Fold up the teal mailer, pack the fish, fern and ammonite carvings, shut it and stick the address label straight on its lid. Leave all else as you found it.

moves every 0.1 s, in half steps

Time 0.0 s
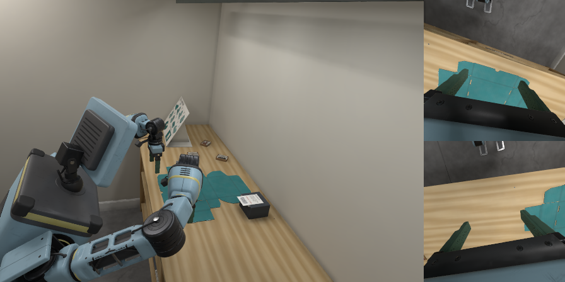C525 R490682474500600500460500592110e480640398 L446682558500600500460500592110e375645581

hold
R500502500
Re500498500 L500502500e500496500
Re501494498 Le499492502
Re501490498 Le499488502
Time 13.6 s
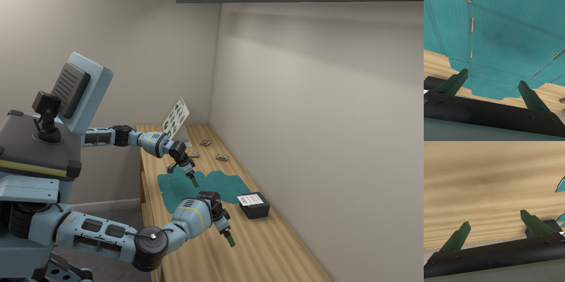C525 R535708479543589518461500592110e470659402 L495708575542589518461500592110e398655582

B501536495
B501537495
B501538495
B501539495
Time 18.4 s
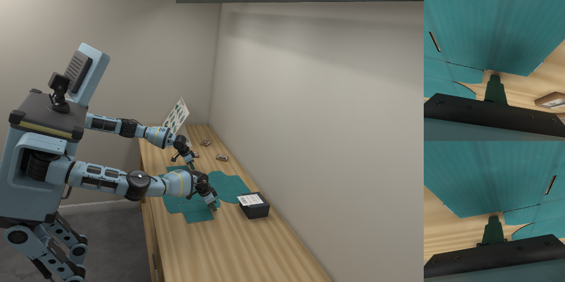C525 R526726541545588515468501595000e440665488 L494727637544588517466499594000e395663627

R462508507499498504500 L473512470495502506500
R457508498497498510500e504502464 L461512472495502511500e484500533
R448508489495498516500 L447512474493500517500
R443508483495500521500 L437512474491500523500
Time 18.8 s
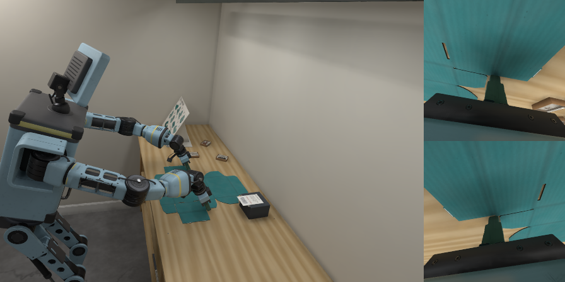C525 R517727540539591513467501594000e441665480 L486727632538591514467499594000e391663634

R437508481493500522500 L432512475489500525500
R431508479492498524500 L425512474490500527500
R423508476491498526500 L417512474490500527500
R422508475491500526500 L415512474491500526500
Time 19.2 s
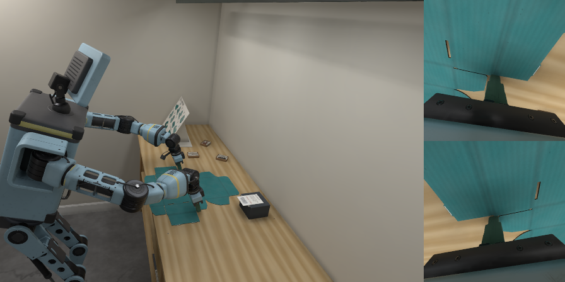C525 R504727536525596509466500594000e441666472 L473728627523597508467500594000e387663641

R422508475492500521500e498500459 L415512474493500520500e470502538
R425508474494498515500 L417512474
R429508475 L425512477498498506500
R434506479 L429512478
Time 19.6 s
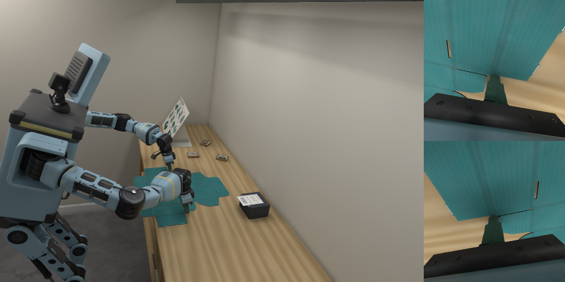C525 R490727531518598507466500594000e440666462 L458728623519598507466500594000e379664649

R444506481 L440512481
R456506485 L449512485
R472506491 L467512491
hold
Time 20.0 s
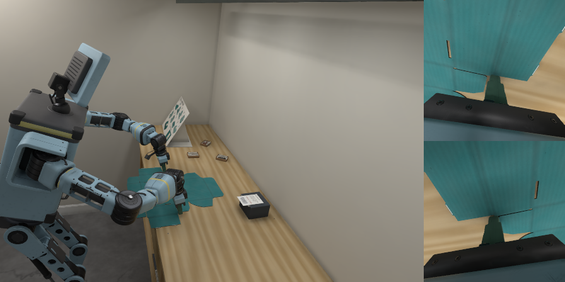C525 R483727529518598506466500594000e439668456 L451728621519598506466500594000e374664654

L488512496
hold
hold
R496472499499498502540 L489486505
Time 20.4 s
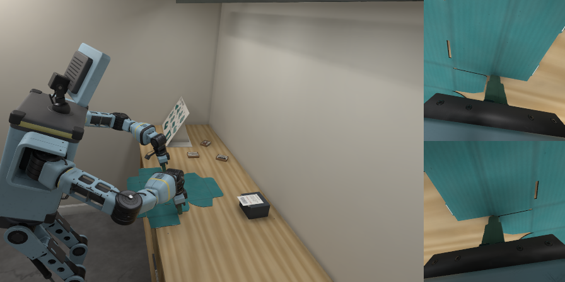C525 R483727529517598506466500594000e439668456 L451728621519598506466500594000e374664654

R491442506501496498540 L489462512499500504540
R474442528509490487540e503478482 L503446517496500499540
R449476549517484477540 L508458513488502496540e489478515
R437496563521480471540 L517476510478502489534
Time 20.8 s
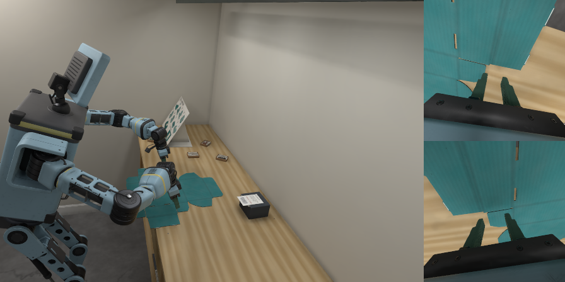C525 R477718534525596513459498591045e439665453 L451719623519598502466504594030e372661656

R432498569523478469540 L525488506470502483500
R427502568520478470540 L528500503466504482500
R426500570520478470531 L531496505464506481500
R426500570521478471500 L531496505464504481500
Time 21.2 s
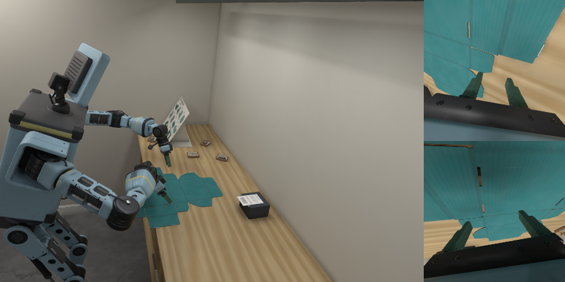C525 R460718551544583536442495582105e436671453 L458717625532591475472534590050e367663659

R426500570521478471500e489538519 L529498504464504481500
R426500567522478469500e487540525 L530498502464504478500
R427498568522478469500e483544530 L529496504464504478500
R431502563520478470500e480548530 L529494504464504481500
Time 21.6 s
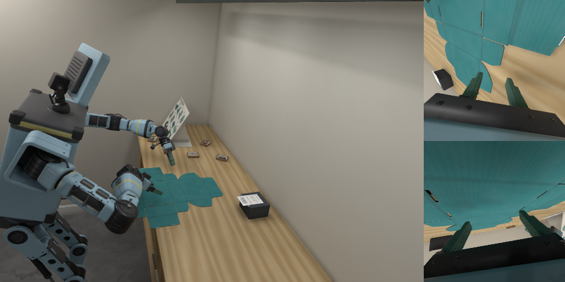C525 R444717565553564555429497571105e434680458 L464716626544576452482560578050e364669659

R439506557519480471500e477546528 L531492505464504481500
R458522536512488484500e478538516 L528494506464504481500
R481536516505496494500e481526509 L528492506465504480500
R495542504 L528494506465504480500
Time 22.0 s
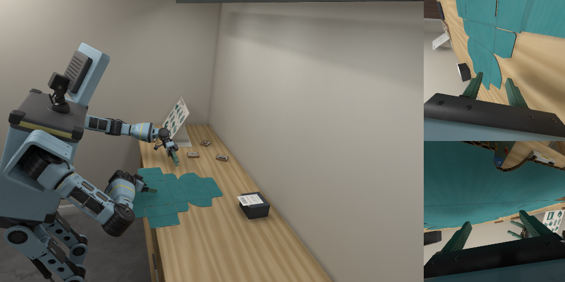C525 R437723572555554563424501565105e429688463 L470714627551554433494580560050e366676654

R500534500501500498500 L528492506465504480500
R500518500503500492500 L526492509467504481500
R500510497505500484500 L526492509469504482500
R500510497505500479500 L516496505478502489500
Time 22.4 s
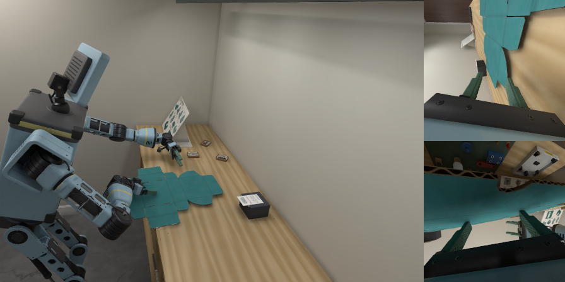C525 R436725572558548566424503565105e426692462 L475713629554532422506591541050e375679644

R500510497507500478500
R500510497505500476500e486518499 L502502504500500500500
R500510497505500476500e487516501
R501510498503502482500 L502502501500500500500
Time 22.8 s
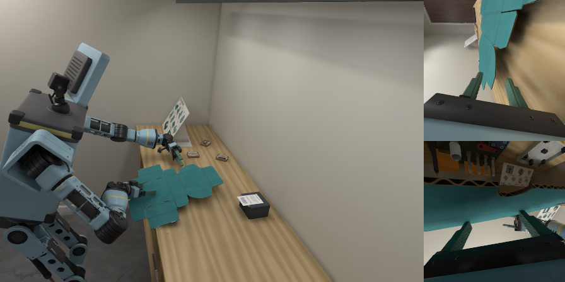C525 R436725572566531569425513565105e423696461 L476713629554528421507592537050e377679642

R504510498
hold
hold
hold
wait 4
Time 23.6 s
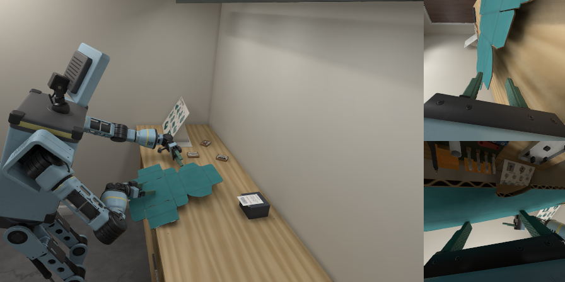C525 R436725572566529569426514566105e422697461 L476713629555527421508592537050e377679642

L503502490502500497500
L503502480505502494500
L506504468
L514500458
